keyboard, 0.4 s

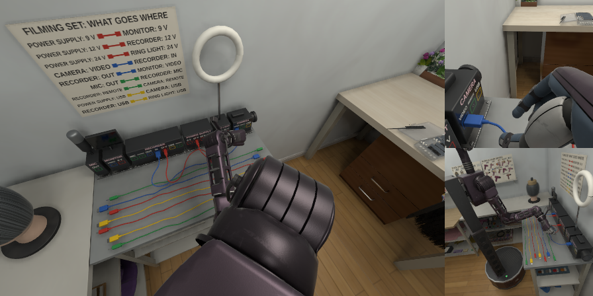R 56 566 515, -8 75 66, 99 -3 15, 11, tips 13 23 104, 13 56 105, 5 36 62, -8 34 56, -18 33 50. Base. Head -59 52. Camera 697, 0 79 61, 100 0 0

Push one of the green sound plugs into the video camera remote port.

> d1 B -14 -71 -7.6
